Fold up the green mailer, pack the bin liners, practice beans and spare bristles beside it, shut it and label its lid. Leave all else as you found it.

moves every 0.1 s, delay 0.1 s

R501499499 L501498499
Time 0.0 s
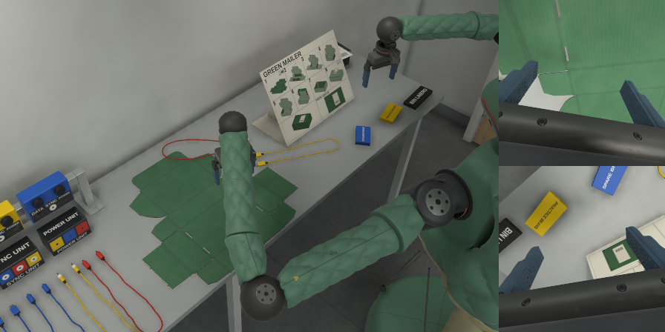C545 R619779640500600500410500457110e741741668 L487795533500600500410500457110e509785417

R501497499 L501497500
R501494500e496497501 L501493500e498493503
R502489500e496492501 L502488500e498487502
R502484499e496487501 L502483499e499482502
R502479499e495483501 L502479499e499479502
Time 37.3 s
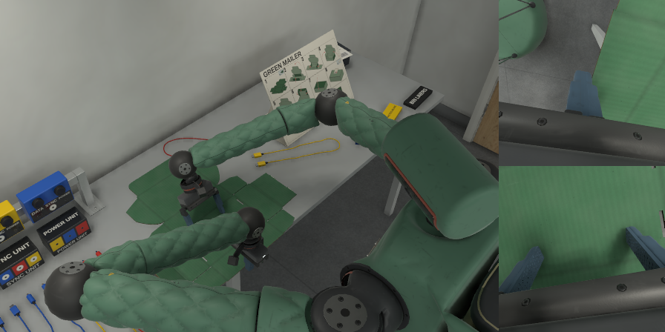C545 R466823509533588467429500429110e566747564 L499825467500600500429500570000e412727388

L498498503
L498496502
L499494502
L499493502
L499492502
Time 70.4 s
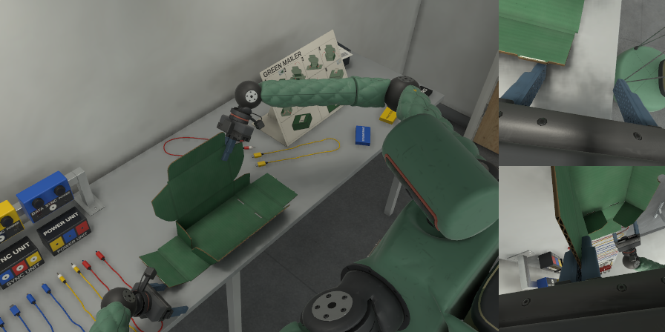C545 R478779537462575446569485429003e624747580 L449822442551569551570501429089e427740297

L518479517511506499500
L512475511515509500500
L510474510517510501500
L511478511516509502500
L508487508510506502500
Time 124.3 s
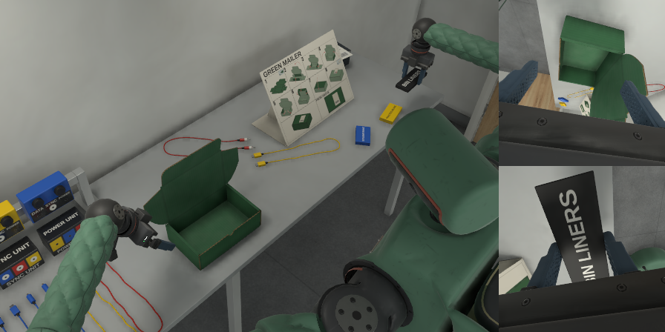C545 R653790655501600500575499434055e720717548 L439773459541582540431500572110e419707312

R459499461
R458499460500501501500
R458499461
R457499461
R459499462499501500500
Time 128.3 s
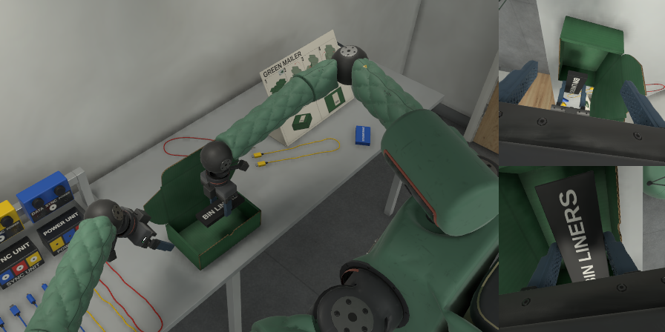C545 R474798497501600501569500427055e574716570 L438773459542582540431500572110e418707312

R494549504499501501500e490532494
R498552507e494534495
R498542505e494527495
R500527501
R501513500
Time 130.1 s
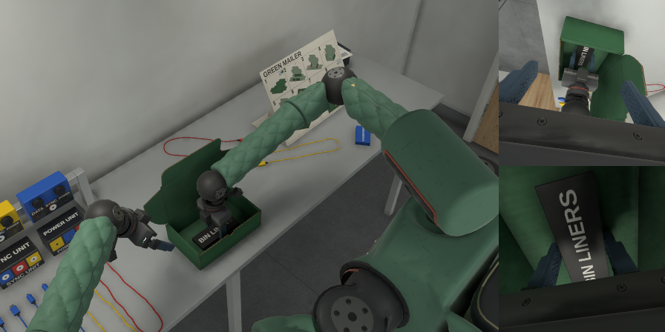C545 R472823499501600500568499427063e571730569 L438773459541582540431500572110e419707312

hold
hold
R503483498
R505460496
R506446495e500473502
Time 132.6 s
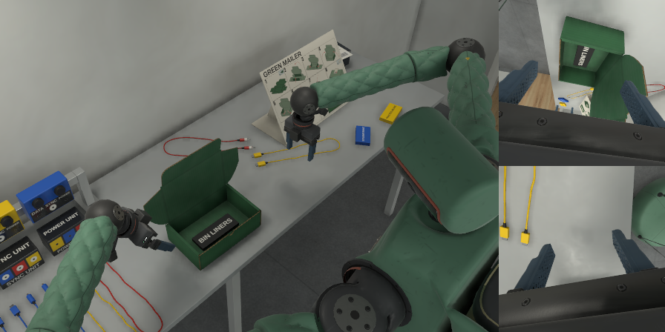C545 R546791561500600500576500435077e672712576 L438773459541582540431500572110e419706312

R540499536
R541497537501498500500
R541499537
R541499536500499499500e528501486
R541499537500498499500e527499486
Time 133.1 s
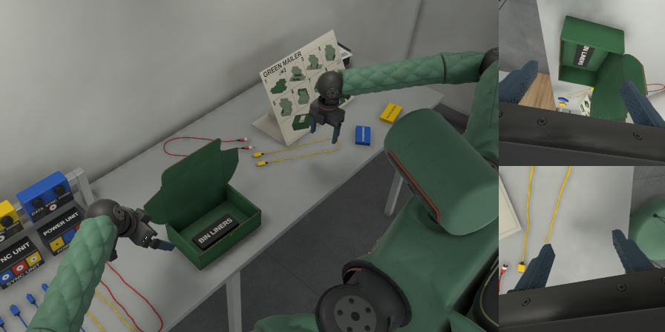C545 R568791581500600500578500437077e694715567 L438773459541582540431500572110e419706312

R539498536 L500499499
R539498537501498500500
R541498537
R540498536500498500500
R540498536
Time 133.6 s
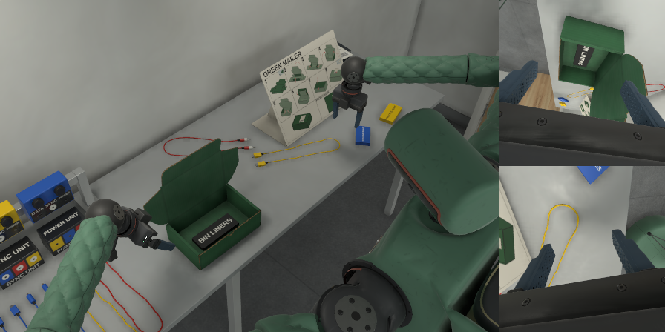C545 R590791602500600500580500440077e708716558 L438773459541582540431500572110e419706312

R541499537501499500500
R540498537501498500500
R540498536
R539498535500498499500
R540498536
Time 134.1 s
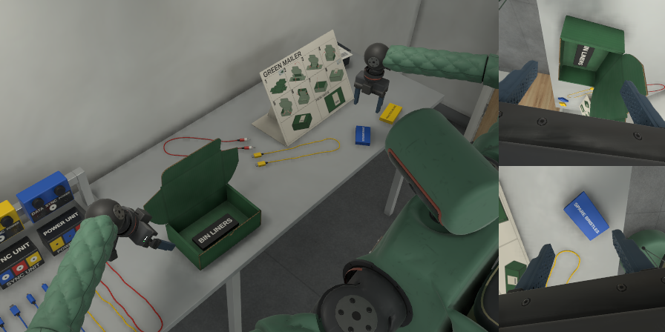C545 R612791622500600500582500442077e716717552 L438773459541582540431500572110e419706312

R539497536501499500500
R541497536501498500500
R540498536
R539499535501498500500
R536507532
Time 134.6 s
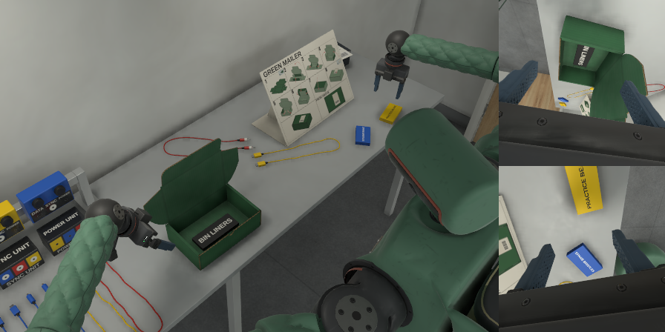C545 R633791642500600500584500445077e718717550 L439773459541582540431500572110e419707312

R532520527501499499500
R518535515500499499500
R504545501
R499536495
R499514495501500500500
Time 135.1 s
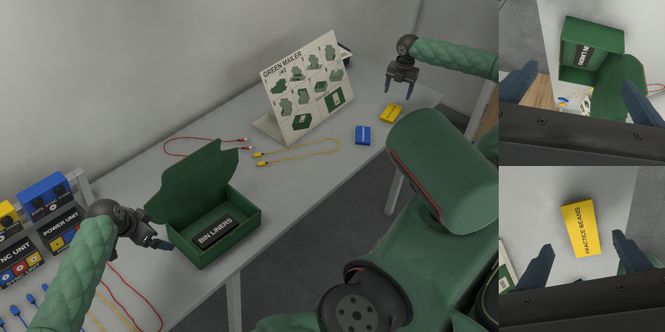C545 R644808651501600499585499447077e715719552 L438773459541582540431500572110e419707312

R499499497
hold
hold
hold
hold
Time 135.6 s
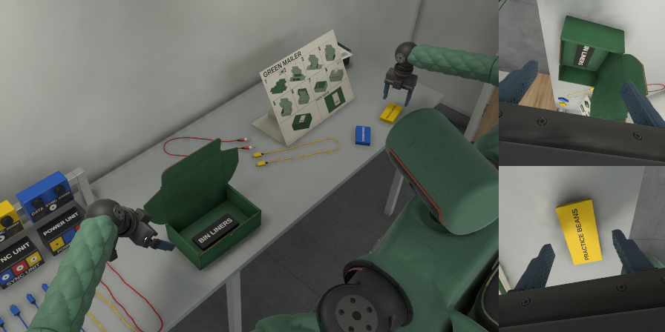C545 R644810651501600500585500447077e716719552 L438773459541582540431500572110e419707312

R498498499
hold
R499497498
hold
hold
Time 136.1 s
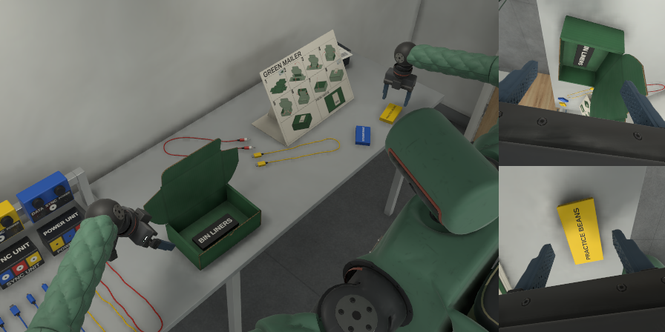C545 R643809651501600500585500447077e715719552 L438773459541582540431500572110e419707312

R497514494
R494529489
R495532491
R499525496
R500514498
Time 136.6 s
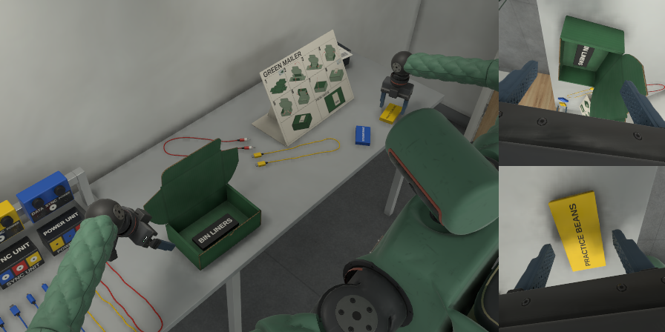C545 R641821648501600500585499447077e713721554 L438773459541582540431500572110e419707312

hold
R500498498
hold
hold
hold
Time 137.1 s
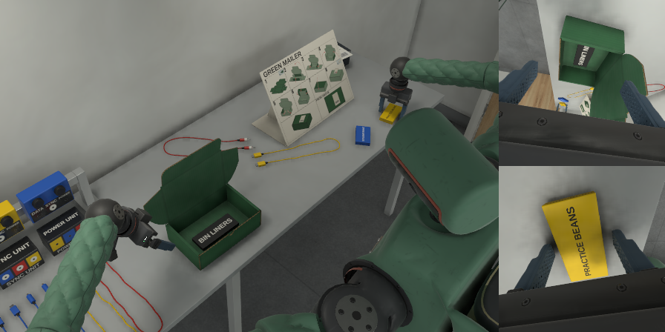C545 R642824648501600500585500447077e713721554 L438773459541582540431500572110e419707312

R500498499500500500497
hold
hold
R500497499500500500497
hold
R500498499500500500497
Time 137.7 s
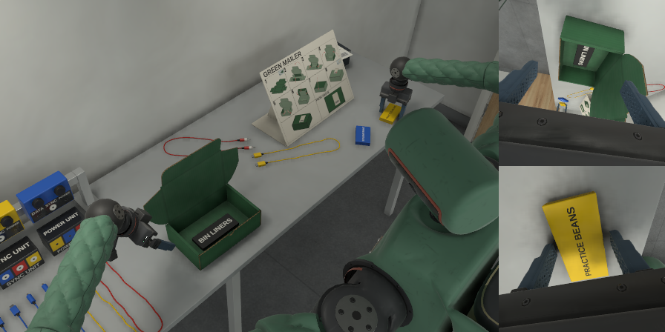C545 R642823648501600500585499447071e713721554 L438773459541582540431500572110e419707312

hold
R500498498501500500497
hold
R500498499500500500497
hold
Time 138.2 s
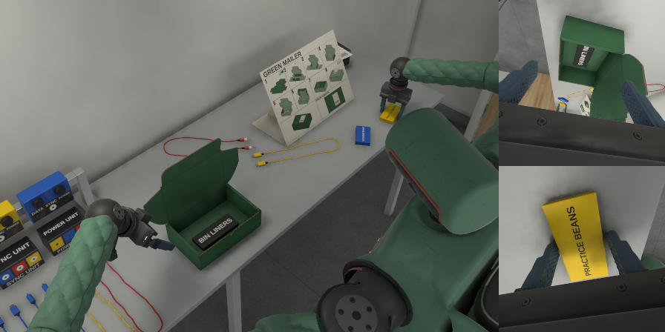C545 R642824648500600500585500447062e713721554 L438773459541582540431500572110e419707312

R500498499500500500497
hold
R501497499500500500497
hold
R500498498500500500497
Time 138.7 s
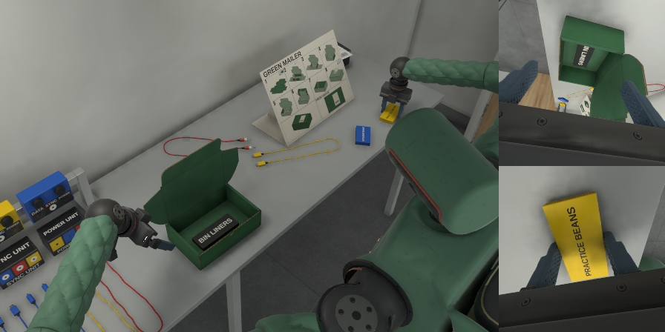C545 R642823648501600500585500447056e713721554 L438773459541582540431500572110e419707312

hold
R500498499500500500497
R500498499
R500498499500500500497
R500486499
R500463499
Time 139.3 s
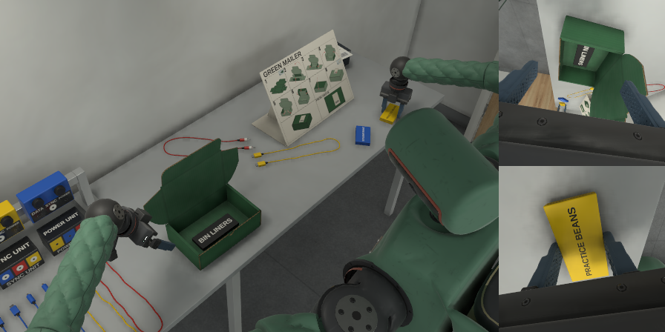C545 R642823648501600500585499447054e713721554 L438773459541582540431500572110e419707312

R500446498501500500497
R500440498
R495444494
R487451488499501500500
R477465479
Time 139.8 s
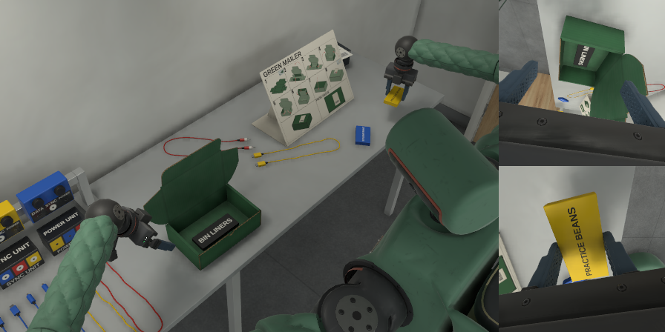C545 R640796646500600501585500447054e719717549 L438773459541582540431500572110e419707312

R466482469500501500500
R461495462500502500500
R459498460500502500500
R459498460500502500500
R459499460
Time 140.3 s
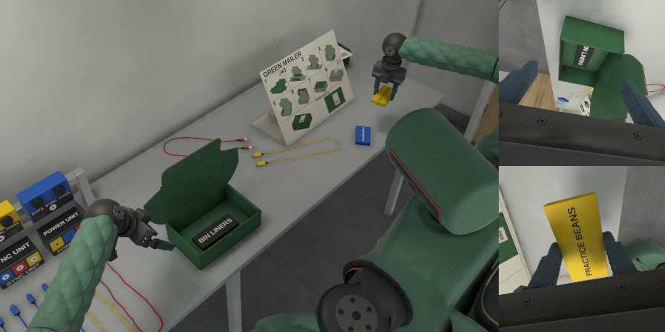C545 R621790629501600501583500444054e718717550 L438773459541582540431500572110e419707312

R458499460499502500500
R459498461
R459499461500502501500e481500515 Le499500505
R458499460500502501500e479499517
R458497461500502500500
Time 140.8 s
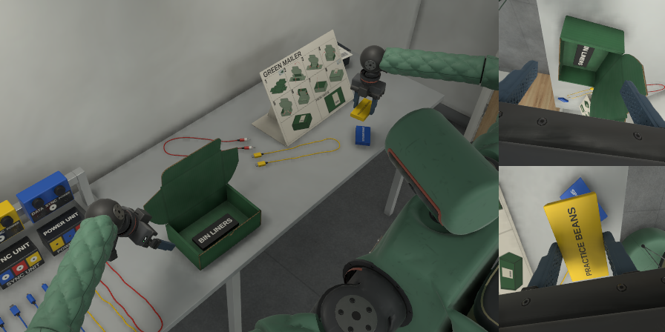C545 R599790609501600500581500441054e711718556 L438773459541582540431500572110e419706312

R459499461500502500500
R459499460
R459498460500502500500
R459498461e465501521
R460499461499502500500e462501521
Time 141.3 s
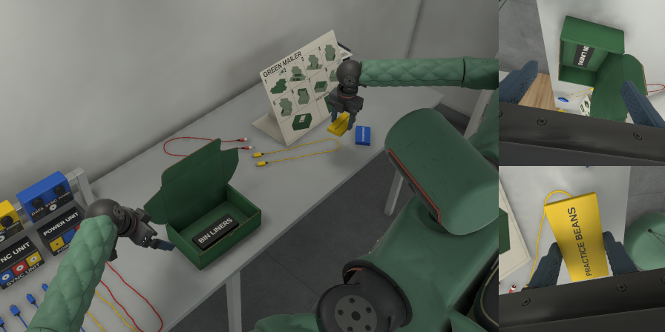C545 R574790586501600501579500438054e697719565 L438773459541582540431500572110e418706312

R459499461e460501521
R460499461500501501500e457501520
R459498461500502501500
R461498462500502500500
R460498461500502500500
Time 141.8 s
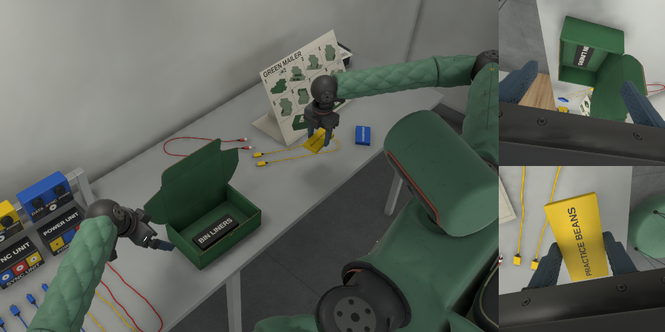C545 R554791568501600500577500436054e677719574 L438773459541582540431500572110e419707312

R459499461
R460499462500502500500
R460499461e443503512
R460499461499502501500e442502509
R460499462499502501500e442502507
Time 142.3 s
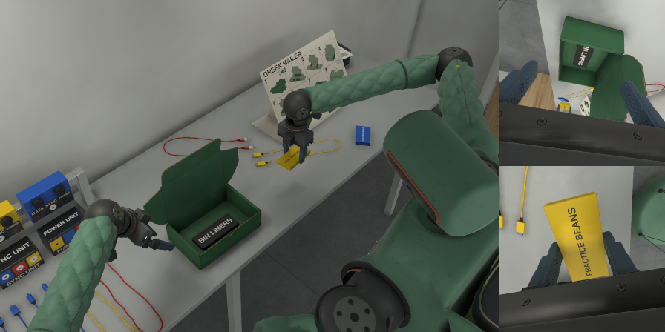C545 R531791548501600500575499433054e649720581 L438773459541582540431500572110e419706312

R460500462500502500500
R460499462
R460498462500501501500
R461499461500502501500e439503496
R461499462500502501500
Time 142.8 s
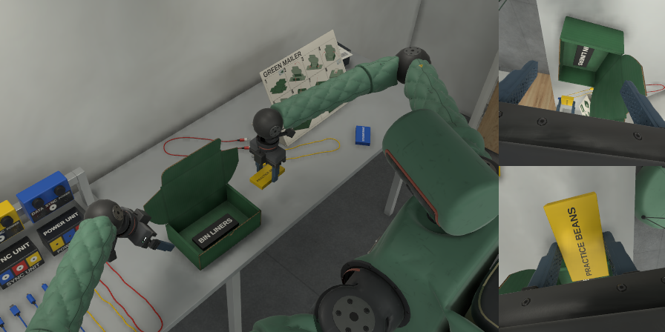C545 R509791527501600500572500431054e618722582 L438773459541582540431500572110e419707312

R460499462500502501500
R461499463500502500500
R461499462500502500500e441506485
R461500463e442505482
R461503463499502501500e445508480
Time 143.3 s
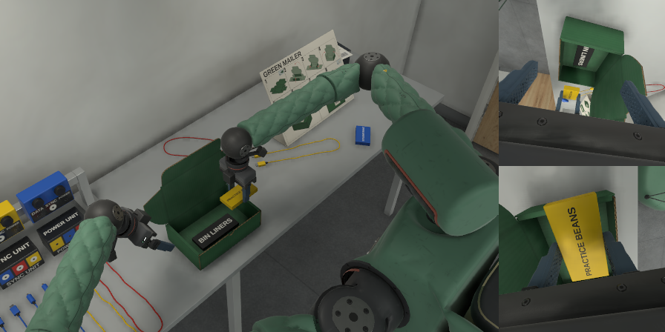C545 R484791505501600501569500428054e587724576 L438773459541582540431500572110e419706312

R467516471e456514482
R477534486
R488546499
R495550505
R498542505
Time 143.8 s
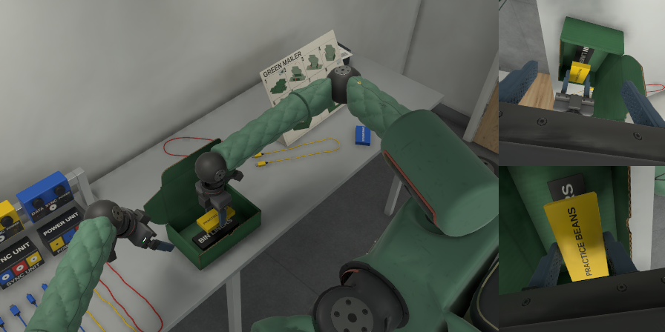C545 R472810498501600500568499427054e575735569 L438773459541582540431500572110e419706312

R500528503e495515495
R500513501
hold
R502499500
hold
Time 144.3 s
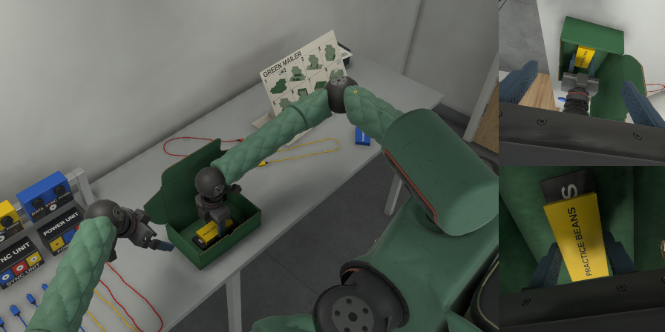C545 R472819498501600500569499427054e574739569 L438773458541582540431500572110e419706312

hold
hold
hold
R503498500
hold
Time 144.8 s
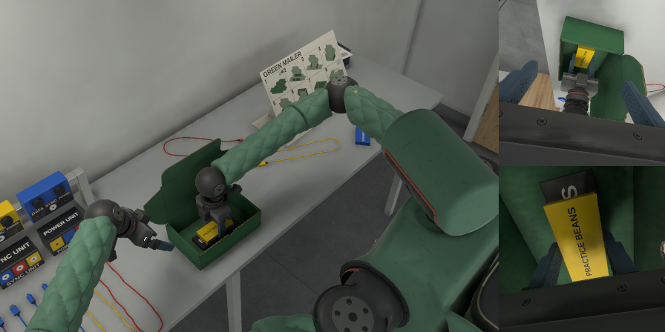C545 R472819499501600500568499427054e574739569 L438773459541582540431500572110e419706312

hold
R502499500
hold
R501499500500500500522
R501498500
hold
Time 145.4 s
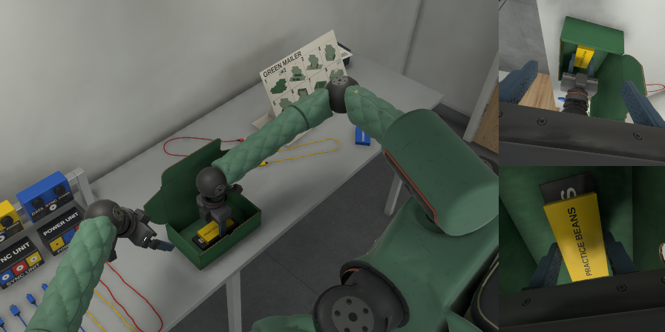C545 R472819499501600500568499427055e575739569 L438773459541582540431500572110e419706312

hold
R502497500
R503481498
R505459496
R507447495
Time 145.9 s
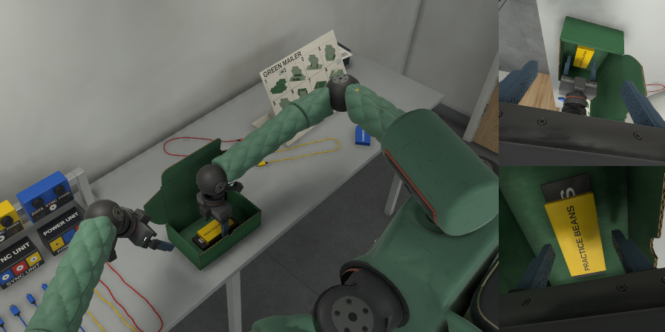C545 R473811498500600500568499427076e575735570 L438773459542582540431500572110e419706312

R509446495e499472503
R517457506500499500500e511478507
R529470521500497500500e529484513
R537486531500495500500
R541493537500494500500
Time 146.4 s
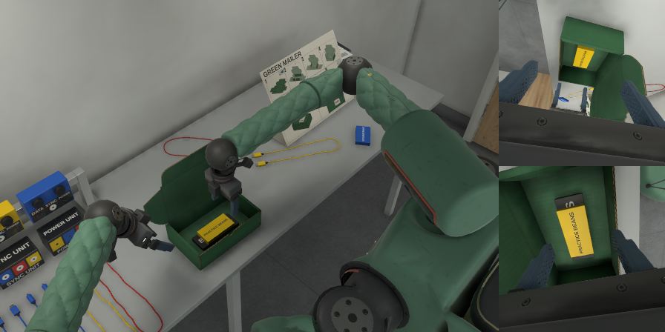C545 R487791506500600500572500431076e589723576 L438773459541582540431500572110e419706312

R540499536500495499500
R540499537500495499500
R539499535500494500500e548496509
R540499536500494500500
R541498537500495500500
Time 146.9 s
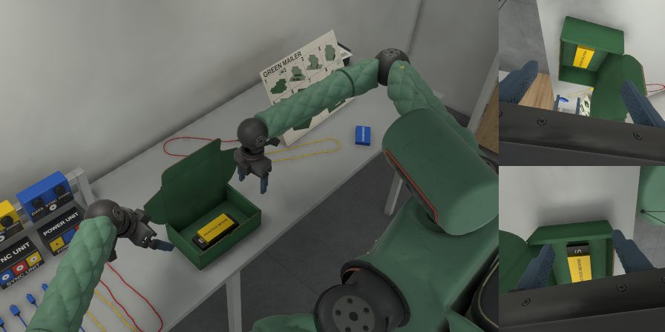C545 R508791526500600500579500439076e618722582 L438773459541582540431500572110e419706312

R540499536500495500500
R540499537500495500500
R540499536500495499500e546497498
R540499537500495499500e548495497
R540499537501494500500e547496494
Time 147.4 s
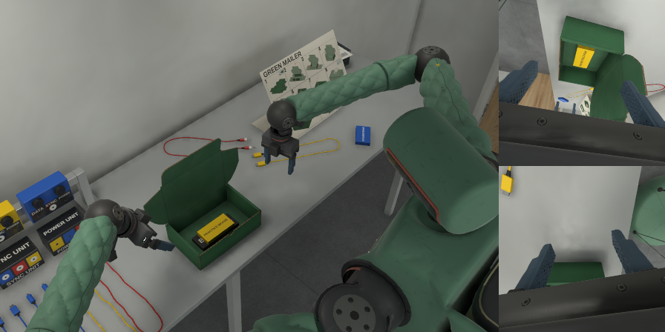C545 R527791544501600500584499446076e647720582 L438773459541582540431500572110e419706312

R540499536501494500500 Le497502508
R540497537500495500500
R541501536500495500500
R539498536500495500500
R540499537500495500500
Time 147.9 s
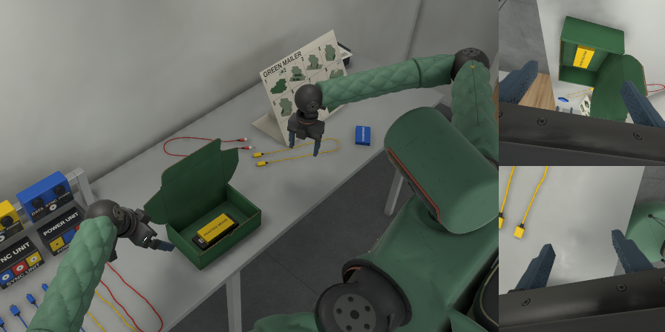C545 R549791564500600500589500455076e674720575 L438773459541582540431500572110e419707312

R539498536500495500500e534496487 Le498500506
R540498537501494500500e534496486
R539498536501494500500e528498487
R541498536500495499500
R540499536500495499500
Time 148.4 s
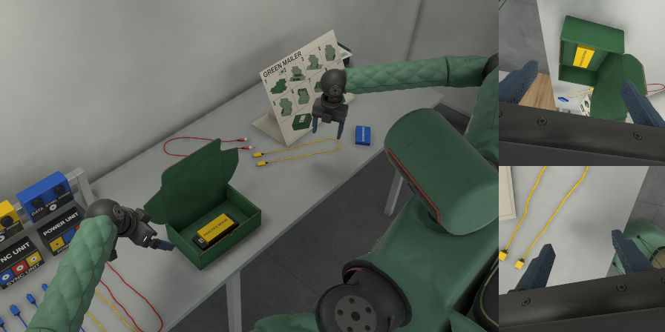C545 R571791584500600500594500465076e695718566 L438773459541582540431500572110e419706312

R539498536500495500500
R540499536500495500500
R539498535501494500500
R540498536501494500500
R538498535500495500500
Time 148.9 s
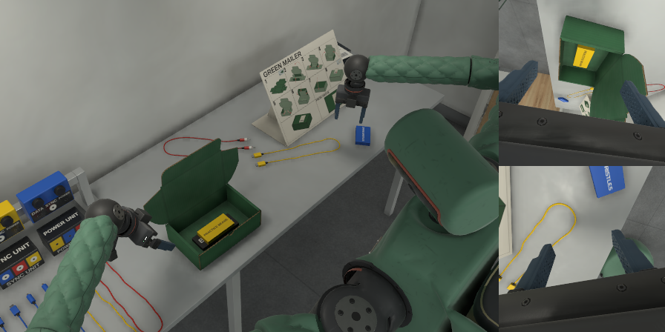C545 R592791604500600500597500475076e709718557 L438773459541582540431500572110e419706312

R538499535500495500500
R536510531501495500500
R530523524501496500500
R518536511
R507545498501499499500
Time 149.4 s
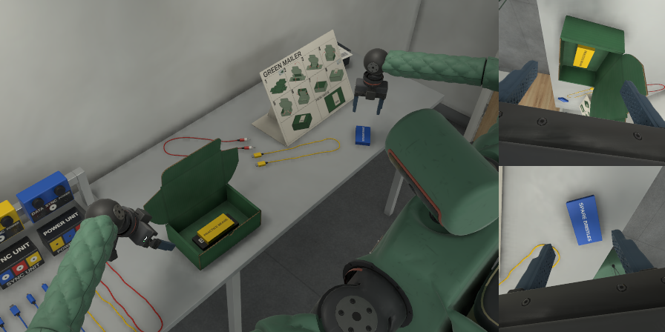C545 R609803618500600500598500482076e714719553 L439773459541582540431500572110e419706312

R500533493
R499511496
hold
hold
hold
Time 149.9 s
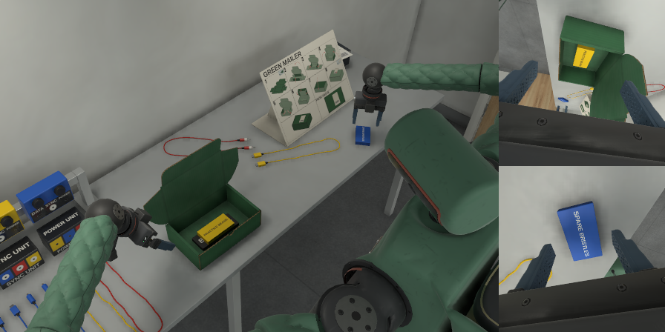C545 R609810617501600501598499483076e713720554 L438773459541582540431500572110e419706312

hold
R498498498
hold
R499497498
hold
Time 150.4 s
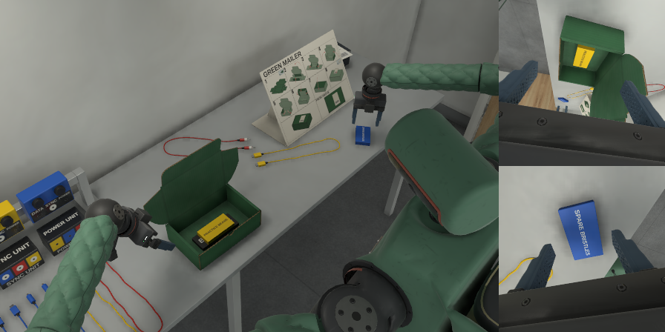C545 R608809617501600501598500483076e713720554 L438773459541582540431500572110e419706312

hold
R501514494
R501530491500499500500e491502508
R500533493
R499525497
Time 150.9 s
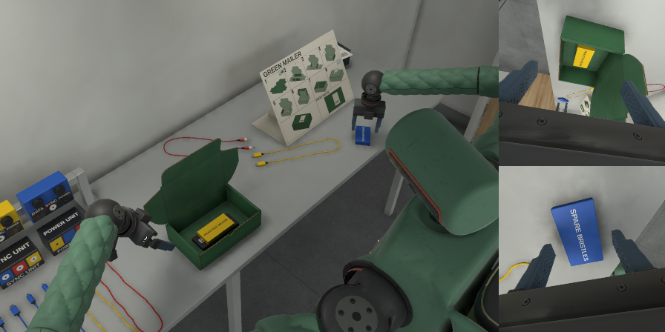C545 R609819615501600501599500483076e712720555 L438773459541582540431500572110e418706312

R500514497
R500502498
hold
hold
R500498499500500500497
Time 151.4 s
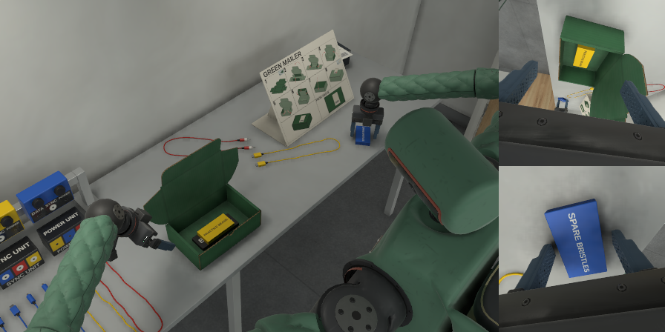C545 R609823614501600501599499483076e711721556 L438773459541582540431500572110e419706312

hold
hold
R501498499500500500497
hold
R500498499500500500497
